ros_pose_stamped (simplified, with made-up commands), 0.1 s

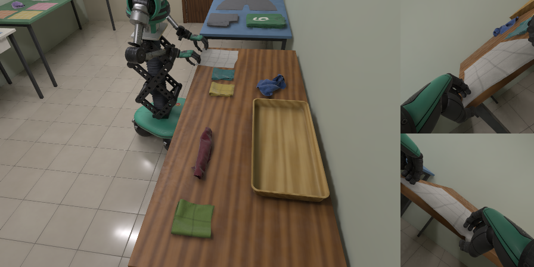R 301 -63 785, 57 7 -82, 82 9 57, 30, tips 15 25 124, 21 70 125, 4 69 126, -12 70 122, -28 72 109. L 323 159 785, 45 -5 -89, -88 10 -46, 29, tips 15 -25 125, 21 -69 125, 4 -69 125, -13 -69 122, -28 -72 109. Base. Camera 606 -1825 1680, -13 74 -66, 99 14 -3
right_pose: {position: {x: 0.3011, y: -0.0627, z: 0.7846}, orientation: {x: 0.636, y: 0.711, z: 0.224, w: 0.198}}
right_gripper: {position: 0.0297}
right_thumb: {thumb_x: 0.0146, thumb_y: 0.0247, thumb_z: 0.1242}
right_index: {index_x: 0.0215, index_y: 0.0695, index_z: 0.1254}
right_middle: {middle_x: 0.0042, middle_y: 0.0692, middle_z: 0.1258}
right_ring: {ring_x: -0.0125, ring_y: 0.0695, ring_z: 0.1216}
right_little: {little_x: -0.0278, little_y: 0.0720, little_z: 0.1094}
left_pose: {position: {x: 0.3231, y: 0.1590, z: 0.7850}, orientation: {x: -0.648, y: 0.724, z: -0.174, w: 0.157}}
left_gripper: {position: 0.0293}
left_thumb: {thumb_x: 0.0148, thumb_y: -0.0247, thumb_z: 0.1245}
left_index: {index_x: 0.0209, index_y: -0.0692, index_z: 0.1254}
left_middle: {middle_x: 0.0037, middle_y: -0.0688, middle_z: 0.1254}
left_ring: {ring_x: -0.0130, ring_y: -0.0692, ring_z: 0.1219}
left_little: {little_x: -0.0278, little_y: -0.0716, little_z: 0.1094}
base: {forward: 0.0000, left: 0.0000, turn_left: 0.000}

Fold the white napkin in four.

right_gripper: {position: 0.0302}
right_thumb: {thumb_x: 0.0148, thumb_y: 0.0245, thumb_z: 0.1242}
right_index: {index_x: 0.0214, index_y: 0.0696, index_z: 0.1254}
right_middle: {middle_x: 0.0041, middle_y: 0.0690, middle_z: 0.1257}
right_ring: {ring_x: -0.0125, ring_y: 0.0696, ring_z: 0.1215}
right_little: {little_x: -0.0278, little_y: 0.0722, little_z: 0.1094}
left_pose: {position: {x: 0.3231, y: 0.1590, z: 0.7871}, orientation: {x: -0.648, y: 0.724, z: -0.174, w: 0.157}}
left_gripper: {position: 0.0294}
left_thumb: {thumb_x: 0.0149, thumb_y: -0.0247, thumb_z: 0.1246}
left_index: {index_x: 0.0210, index_y: -0.0690, index_z: 0.1255}
left_middle: {middle_x: 0.0036, middle_y: -0.0685, middle_z: 0.1254}
left_ring: {ring_x: -0.0129, ring_y: -0.0693, ring_z: 0.1219}
left_little: {little_x: -0.0277, little_y: -0.0718, little_z: 0.1094}
